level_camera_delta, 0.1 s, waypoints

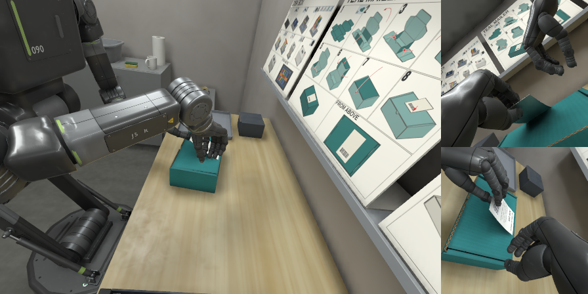R 0 346 475, 7 100 -2, 39 -1 92, 10, tips 15 35 125, 21 59 125, 4 60 125, -12 60 121, -27 62 109. L -38 359 592, 85 53 -7, -52 85 9, 0, tips 15 -42 124, 21 -54 125, 5 -53 125, -13 -52 121, -28 -51 109. Base. Camera 1303, 7 55 83, 99 -13 0

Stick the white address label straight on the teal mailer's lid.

R525505539486484497500t500500500i500501500m500500500l500500500 L497508501500500500500t501492497i499505498m499503498r500500500l500499500 B501500500
